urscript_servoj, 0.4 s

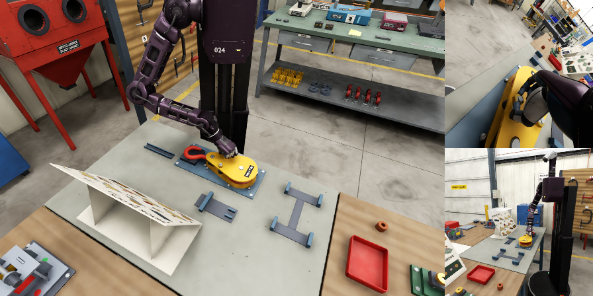R joints 13 37 -76 112 16 -42 10, 247 2 61, -1 0 -100, 40 92 0, 7, tips 14 25 90, 15 52 92, 6 37 53, -8 34 48, -18 35 43. Torso joints 908. Base. Camera 918 -58 787, -70 4 -71, 4 100 2
servoj([0.2351, 0.6515, -1.3214, 1.9482, 0.2869, -0.7395, 0.1759])
rq_move(232)
set_thumb([0.014, 0.025, 0.090])
set_index([0.015, 0.052, 0.092])
set_middle([0.006, 0.037, 0.053])
set_ring([-0.008, 0.034, 0.048])
set_little([-0.018, 0.035, 0.043])
set_torso([0.908])
set_base([0.000, 0.000, 0.0000])

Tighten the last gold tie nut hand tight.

servoj([-0.2824, 0.3530, -0.8903, 1.9766, -0.4502, -1.0351, 0.7879])
rq_move(255)
set_thumb([0.016, 0.034, 0.087])
set_index([0.016, 0.043, 0.087])
set_ring([-0.009, 0.035, 0.047])
set_little([-0.018, 0.034, 0.043])
